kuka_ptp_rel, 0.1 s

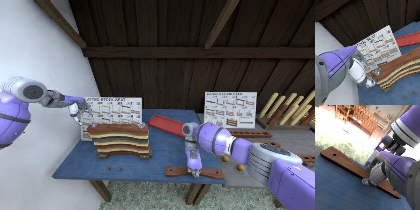R joints 67 26 -83 62 89 -102 -141, 382 -178 859, -2 -4 -100, -100 1 2, 14, tips 15 27 124, 15 66 125, 7 45 63, -10 43 56. L joints 40 59 -8 105 62 -83 22, 472 355 1130, 0 -14 -99, -100 -1 0, 40, tips 15 -9 125, 15 -84 126, 6 -44 75, -10 -40 66. Torso joints 533. Base. Head 2 33. Camera 100 3 1449, 84 3 -55, 4 -100 0

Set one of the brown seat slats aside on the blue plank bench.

R: PTP_REL {A1 -0.03, A2 -0.05, A3 -0.01, A4 -0.11, A5 -0.03, A6 0.04, A7 -0.07}
R: GRIP(14.7)
R: SET_thumb({thumb_x 0.0, thumb_y -1.7, thumb_z 0.1})
R: SET_index({index_x 0.0, index_y 1.3, index_z 0.1})
L: GRIP(37.7)
